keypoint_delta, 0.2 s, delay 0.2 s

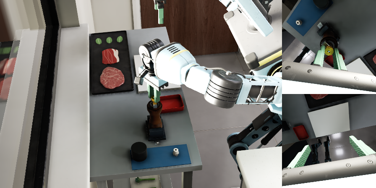R 30 917 1599, -1 100 -1, -10 0 100, 110. L -4 1054 1224, 0 100 0, -64 0 77, 23. Camera 1235, -3 65 76, 100 5 0

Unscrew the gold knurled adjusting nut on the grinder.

R500500500 L501500500507500467492500535
